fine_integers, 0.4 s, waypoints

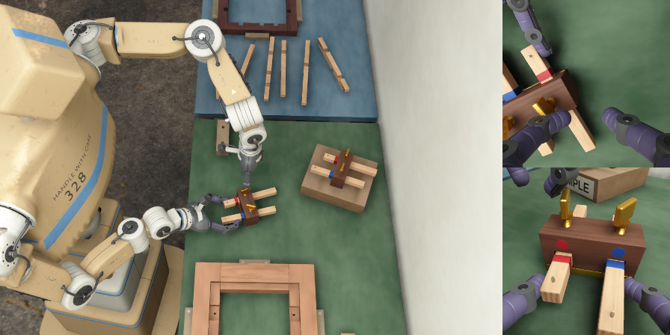R 421 113 27, 71 53 -45, 60 -80 0, 63, tips 0 -42 146, 0 38 147. L 454 203 92, 0 0 -100, -8 100 0, 27, tips 0 22 146, 0 -21 146. Base. Camera 582 -612 1495, -8 51 -85, 98 20 3
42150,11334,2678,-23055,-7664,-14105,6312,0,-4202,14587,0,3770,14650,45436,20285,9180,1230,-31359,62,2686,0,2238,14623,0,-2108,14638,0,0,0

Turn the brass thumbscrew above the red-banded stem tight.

42045,11264,2635,-23032,-7677,-14108,4849,0,-2828,14415,0,1596,14161,46535,17728,9090,1245,-31393,44,2516,0,2298,14585,0,-2011,14594,17,-2,3
